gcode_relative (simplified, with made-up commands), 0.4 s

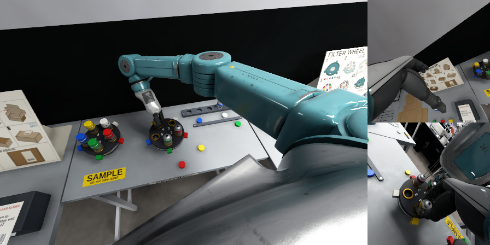R 469 -131 118, 0 0 -100, -100 4 0, 24, tips 15 27 124, 24 66 125, 6 66 125. L 446 351 528, 0 0 -100, -100 0 0, 96, tips 15 12 123, 21 -106 124, 4 -106 125. Base. Head -31 54. Camera 105 -38 590, 50 -31 -81, -52 -85 0

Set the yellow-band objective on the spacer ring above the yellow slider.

T1 G91 G1 X0.3 Y-0.3 Z-0.3 A0.4 B0.2 C-49.4 S9.5
